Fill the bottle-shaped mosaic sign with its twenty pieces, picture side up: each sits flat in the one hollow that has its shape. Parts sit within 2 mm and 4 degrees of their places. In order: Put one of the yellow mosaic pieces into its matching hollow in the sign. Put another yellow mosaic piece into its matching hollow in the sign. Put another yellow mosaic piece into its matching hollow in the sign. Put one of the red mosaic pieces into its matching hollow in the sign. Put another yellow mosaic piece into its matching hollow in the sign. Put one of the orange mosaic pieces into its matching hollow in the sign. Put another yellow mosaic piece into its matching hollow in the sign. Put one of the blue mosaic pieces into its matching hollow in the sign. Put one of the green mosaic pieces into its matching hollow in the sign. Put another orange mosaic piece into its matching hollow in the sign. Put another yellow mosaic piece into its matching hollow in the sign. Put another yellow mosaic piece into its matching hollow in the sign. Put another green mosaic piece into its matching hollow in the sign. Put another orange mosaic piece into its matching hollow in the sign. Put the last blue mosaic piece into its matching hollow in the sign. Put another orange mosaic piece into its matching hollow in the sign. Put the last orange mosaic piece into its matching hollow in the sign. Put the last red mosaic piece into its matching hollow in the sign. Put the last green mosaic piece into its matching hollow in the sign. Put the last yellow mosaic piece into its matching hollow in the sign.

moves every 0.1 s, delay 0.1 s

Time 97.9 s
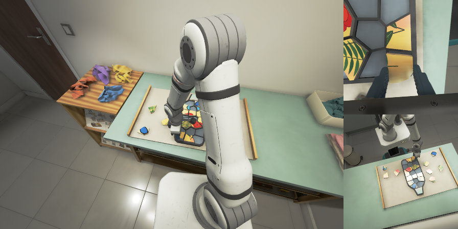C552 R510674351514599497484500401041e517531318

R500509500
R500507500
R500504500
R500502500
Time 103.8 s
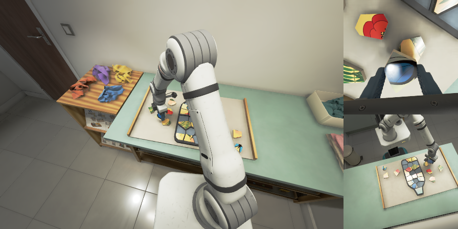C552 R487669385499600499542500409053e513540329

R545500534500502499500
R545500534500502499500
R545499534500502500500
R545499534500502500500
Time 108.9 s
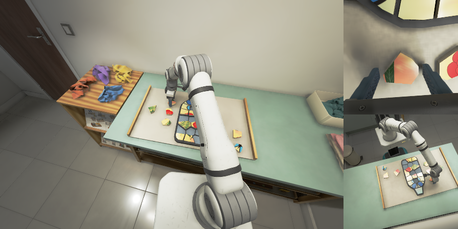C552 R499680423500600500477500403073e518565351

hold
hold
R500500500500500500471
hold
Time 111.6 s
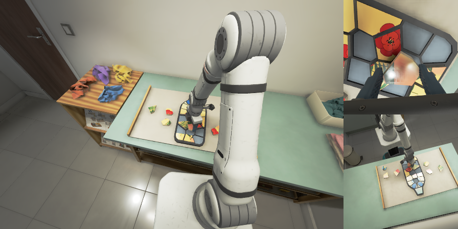C552 R532670359500600500531500405060e536527317

R517506466499492500500
R511507478499495500500
R507506487500497500500
R504503493
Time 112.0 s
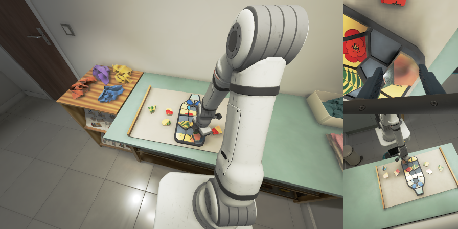C552 R537672348499600500539500408060e539526315

hold
R500500500
hold
hold
R500504500
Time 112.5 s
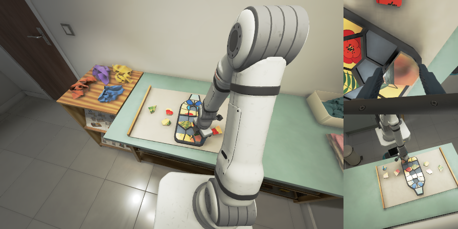C552 R538673347500600500540500408060e539526316

R499508500
R499510501500500499500
R500509501
R500506500
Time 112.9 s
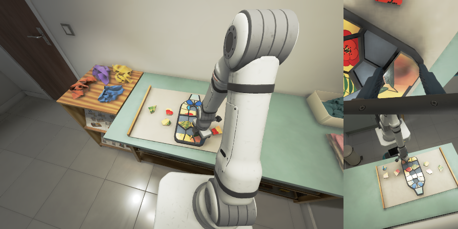C552 R538677348501600500540500408060e539529320

R500504500
R500503499
R500502500500500500514
R500500500500500500506
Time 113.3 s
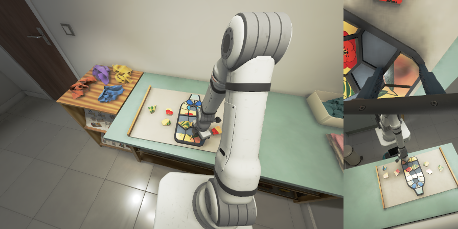C552 R538678348500600500540500408060e539530321

hold
hold
hold
hold
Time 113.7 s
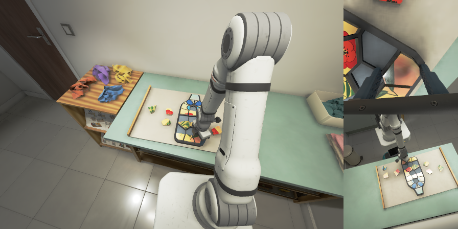C552 R538678348500600500540500408066e539530321

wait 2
R500493500
R501486500
R505483498500503500500
R511484497500507500491
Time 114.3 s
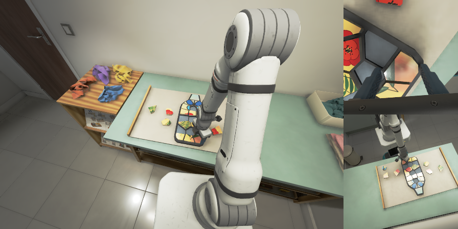C552 R539673347500600500538500408066e539526316

R521487495500514500500
R532489493500521500500
R544492491500529500500
R552496489500535500500
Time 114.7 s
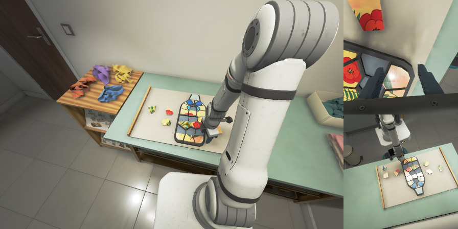C552 R552668345500600500508500400057e547523310

R556498488500538500500
R557500487500538500500
R557502487500538499500
R555504488499537499500
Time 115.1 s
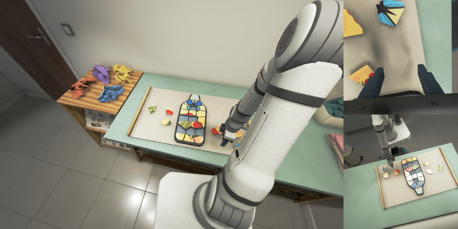C552 R576668339499600500453500412057e561524306

R547506490499531499500
R538508492500525499500
R526509495500517499500
R515508497500510499500
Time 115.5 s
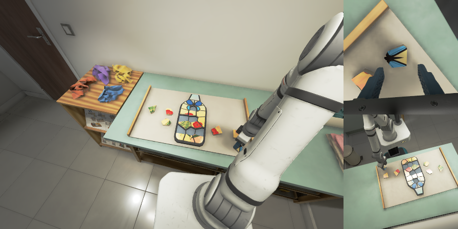C552 R592671336499600500423500436057e571527306

R507504498
R502501499500501500500
hold
hold
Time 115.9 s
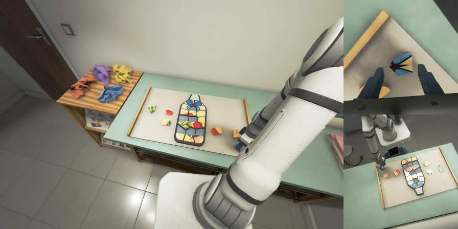C552 R594673335500600500421500439057e573528307

R500505501
R499511500
R500513500
R500511500
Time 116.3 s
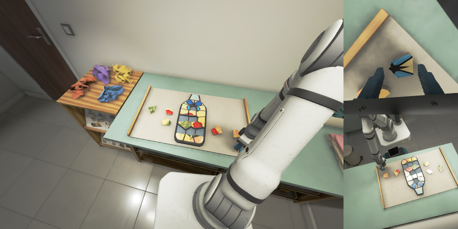C552 R594676335500600500421500439057e575530310

R500508500
R500506500
R500504500
hold
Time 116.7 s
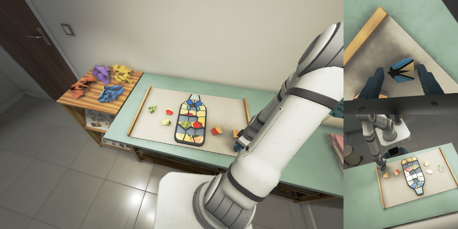C552 R594679336500600500421500439057e577532312

hold
R500500500500500500471
hold
hold
hold
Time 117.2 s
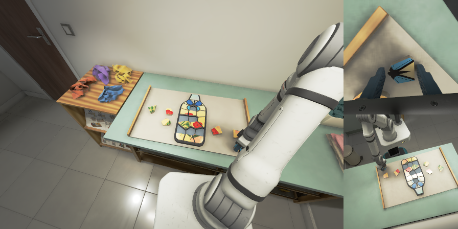C552 R594679336500600500421500439046e577532312

hold
hold
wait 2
R500492500
R499484501
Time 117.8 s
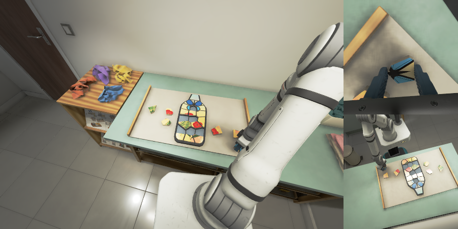C552 R594678335500600500421500439045e576531311

R496479504500499500500
R492480509500497500500
R485483519500495500500
R478487528500493500500
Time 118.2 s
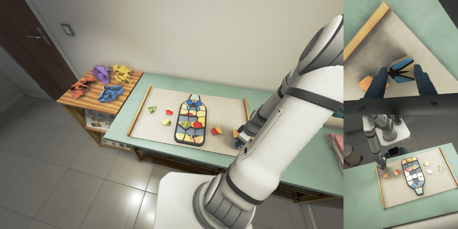C552 R590670340500600500424500435045e569526307

R470491539500490500500
R463495546500488500500
R460498549500487501500
R460499550500487501500
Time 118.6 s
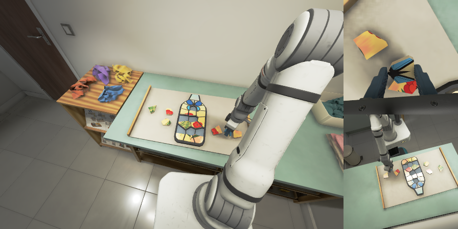C552 R576667359500600499436500424045e559528315

R460500550501487501500
R460500550501487501500
R460500550501487500500
R460500551500486500500
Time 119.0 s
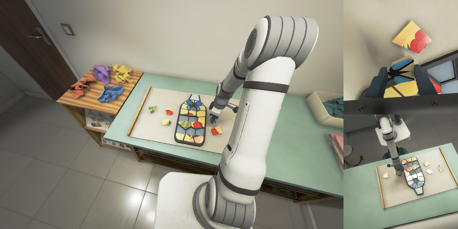C552 R558667380500600500452500412045e550533325

R460502551500486501500
R462504549500487501500
R468506541501490501500
R474508532501492501500
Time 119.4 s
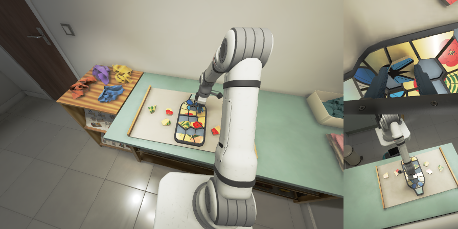C552 R542669400500600499469499405045e542542336

R483508522501494500500
R490507514500496500500
R495504506
hold
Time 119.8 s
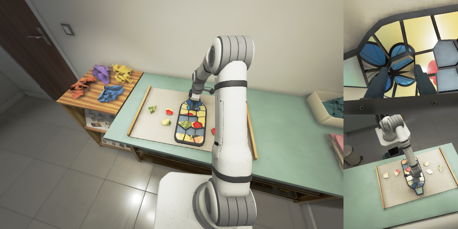C552 R536672407500600499475499403045e539547341

hold
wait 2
R501503500501500500500
R500507500
R500509500
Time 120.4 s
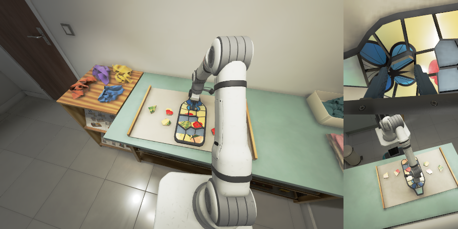C552 R536673407500600500475500403045e539548342

R500508500
R500505500
R500503500
hold
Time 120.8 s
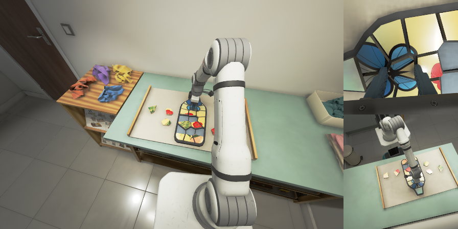C552 R536676407500600500475500403045e539549343

hold
R500500499
R500501499500500500514
R500500500500500500506
hold
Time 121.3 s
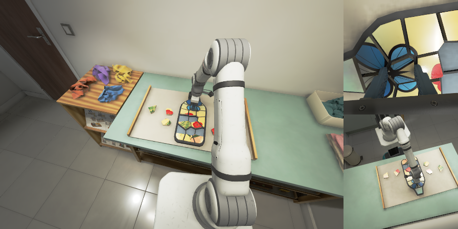C552 R536676407500600500475500403051e539550343

hold
hold
hold
hold
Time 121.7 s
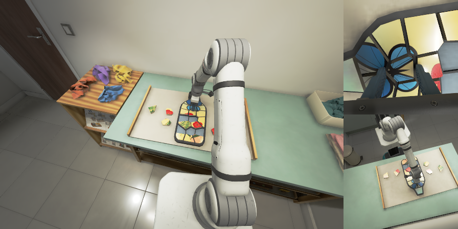C552 R536676407500600500475500403051e539550343

hold
R500493500
R501487499
R504483496500503500500
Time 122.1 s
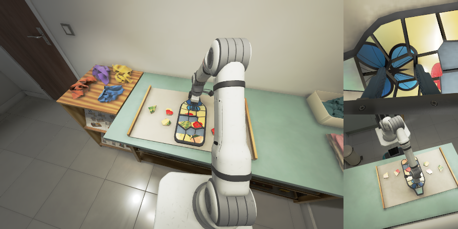C552 R537674407500600500475500403051e539548342

R508483493500506500508
R516486486500512500500
R524489479500518500500
R533492472500524500500
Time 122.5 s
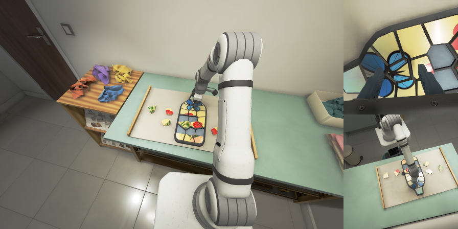C552 R543668401500600501458500409059e542542336

R539496467500529500500
R542498464500531500500
R543499464499531500500
R543500464499531500500
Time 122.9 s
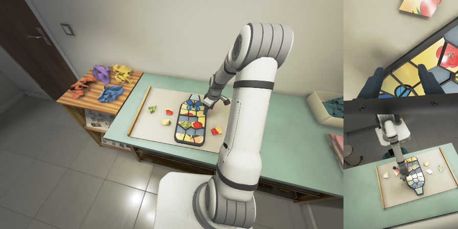C552 R561666387500600501423500436059e552535328

R542501464500531499500
R542500464500531499500
R542500464499531500500
R543502464499531500500
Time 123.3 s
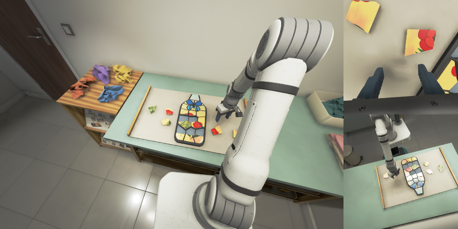C552 R580667371500600500402500479059e561532320

R542505465500530499500
R535508470500526499500
R527511477499520500500
R518512485499513500500
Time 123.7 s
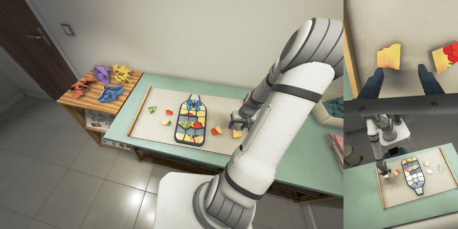C552 R595670358500600500402500518059e571532316

R511510491500508499500
R505506495500504499500
hold
hold
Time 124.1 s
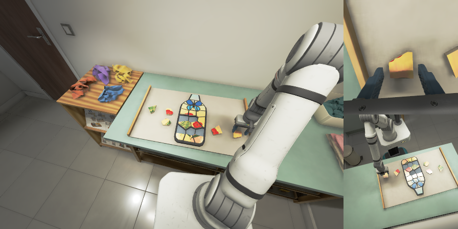C552 R598673356500600500403500526059e573533316

hold
R500506501
R500512501
R500514500
R500513499
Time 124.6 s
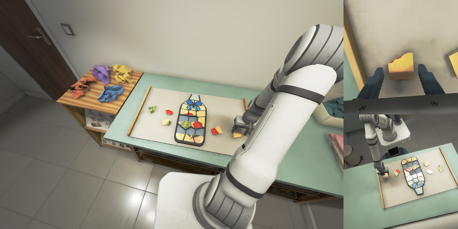C552 R598676356500600500403500526059e575536319

R500510500
R500507500
R500504500
hold
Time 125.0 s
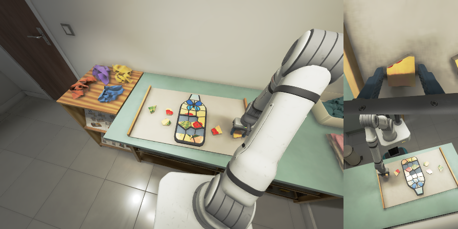C552 R598680356500600500403500525059e576538321

R500500500
R500500500500499500471
hold
hold
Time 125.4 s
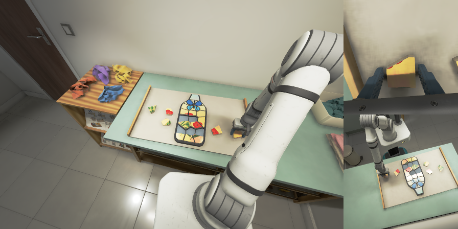C552 R598681356500600500403500525053e576538321

hold
hold
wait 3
R500492500
R499484500
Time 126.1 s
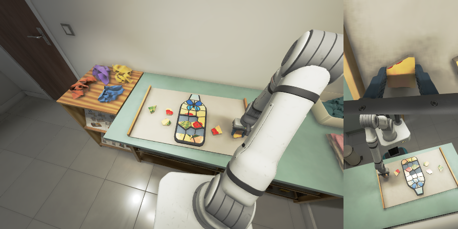C552 R598680356500600500403500525047e576537320

R498480500500497500500
R496480500500493500500
R492482501500487500500
R487486501500480500500
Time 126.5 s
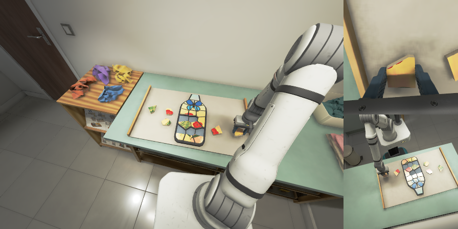C552 R597672356501600500402500517047e571532315

R482492501500472500500
R479495501499467500500
R478497502499464500500
R478499502500464501500
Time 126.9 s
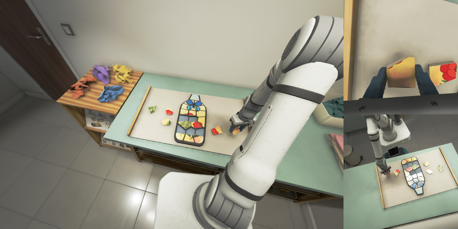C552 R589669357501600500404501474047e566529314

R478500502500464501500
R478500503500464500500
R478500503500464500500
R478500502500464500500
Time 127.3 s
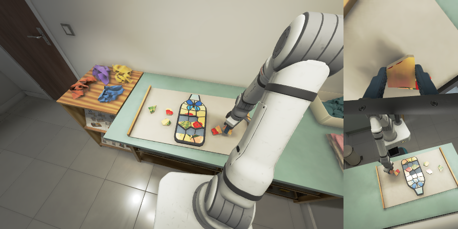C552 R579669358501600500432501427047e561528315

R478500502500464501500
R478499502500464501500
R478499502500464500500
R478500502500464500500
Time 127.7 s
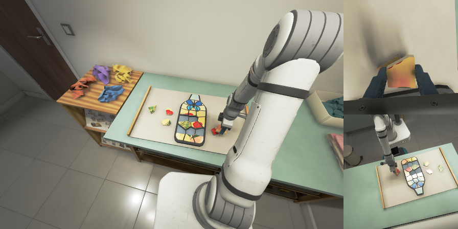C552 R570669358500600500480500402047e556528316

R478500502500464500500
R478500502500464501500
R478499502500464501500
R478499502500464500500
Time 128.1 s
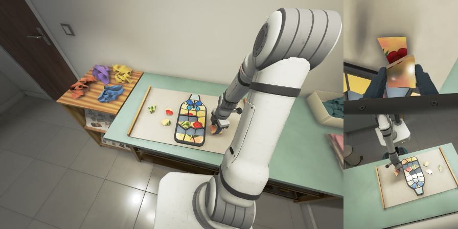C552 R560669359500600500534500406047e551527316

R478500502500464500500
R478500502500464500500
R478502502500464500500
R479503501500465500500
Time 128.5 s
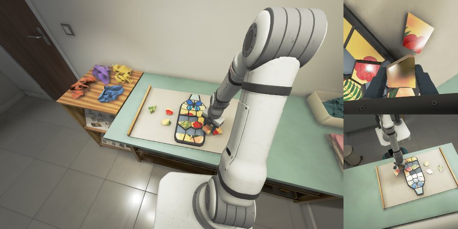C552 R550669360500600501578500437047e545527317

R482505501499470500500
R486507501499477501500
R490508501500484501500
R494506501501490500500
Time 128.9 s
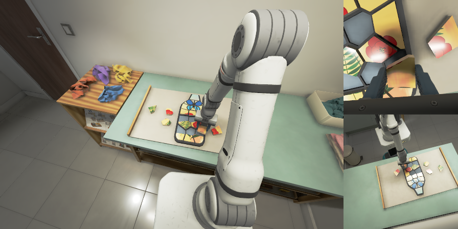C552 R543671361499600499597500474047e542529320

R497503500
hold
hold
hold
R500504500
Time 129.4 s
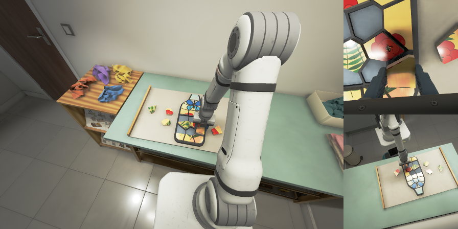C552 R542673361500600500598500480047e542529321

R500508499
R500510500
R500509500
R500507500
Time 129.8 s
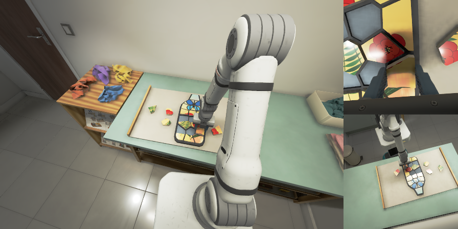C552 R542676361500600500598500479047e542532324

R500504500
R500502500
R500501499499500500514
R500501500499500500506
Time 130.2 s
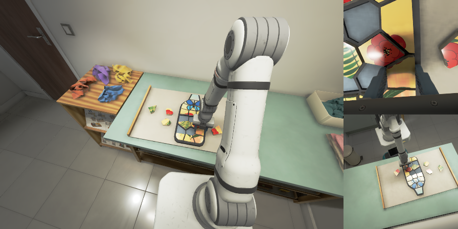C552 R542678361500600500598500479047e542533326

hold
hold
hold
hold
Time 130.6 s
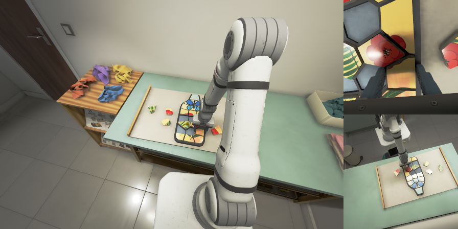C552 R542678361500600499598500479053e542533326

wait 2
R500493499
R501486499
R504483500500499500500
R509483501500496500517
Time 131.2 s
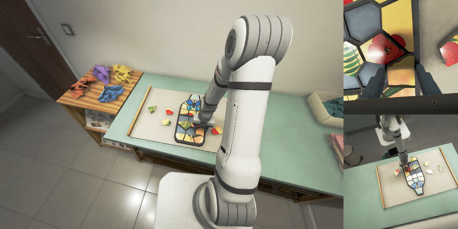C552 R542674361500600500598500480053e542530322

R518486501500493500500
R526490501500490500500
R535495502500486500500
R541499504500483500500
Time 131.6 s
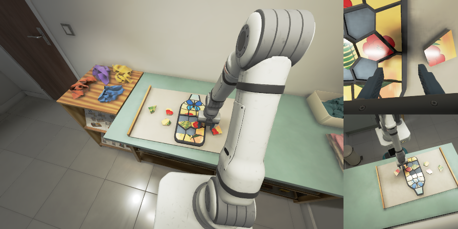C552 R551669361499600500600501492068e548528318

R538504503500485500500
R530508502500488499500
R520508502500492499500
R512507501500495499500
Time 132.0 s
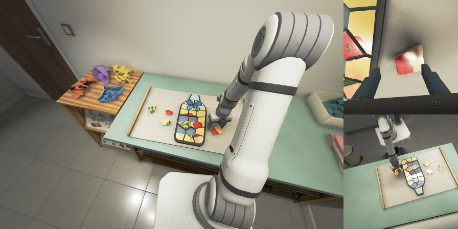C552 R566671363499600500599501513070e556530320

hold
R501501500
hold
hold
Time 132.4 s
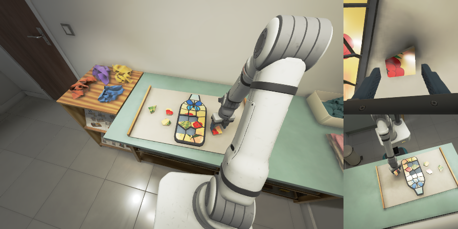C552 R568673363500600500599500516070e557531321

R500506500
R499512500
R500515500
R500513500
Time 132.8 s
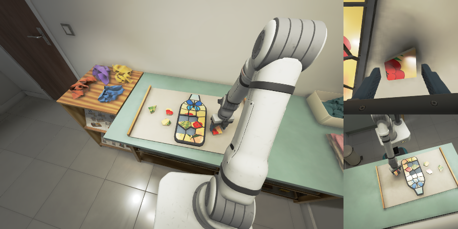C552 R568677363500600500599500516070e557534324

R500510500
R500507500
R500504500
R500502500
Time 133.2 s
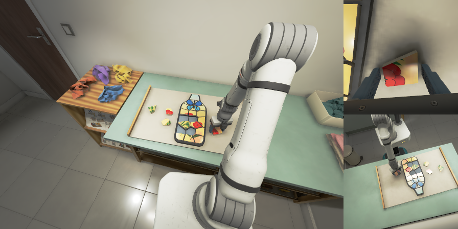C552 R568680363500600500599500516070e558536327

hold
hold
R500500500500500500470
hold
hold
